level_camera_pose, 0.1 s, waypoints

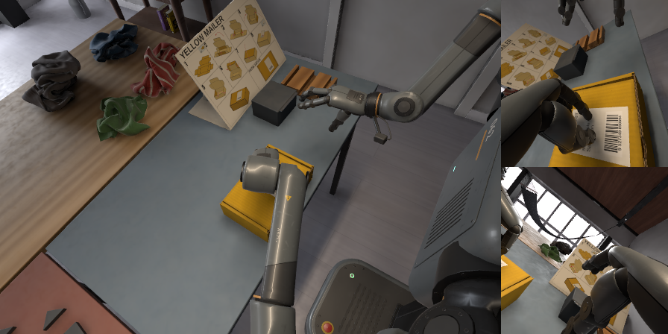R 128 630 576, -55 79 28, -71 -61 36, 96, tips 17 -13 122, 29 101 125, 6 107 125, -13 41 66. L -10 705 430, 0 100 3, -5 3 -100, 6, tips 17 -31 123, 25 -62 125, 6 -44 75, -13 -40 67. Base. Camera 794, -8 83 55, 100 10 0
R532657394445579528429439536096t500500500i500500500m500500500r500500500 L498676358500600503495503400006t500500500i500500500m500500500r500500500 B500500500

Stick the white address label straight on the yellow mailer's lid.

R532657394446579528430439537096t500501500i501504498 L498677357500600504496504400006t501501500i499500500
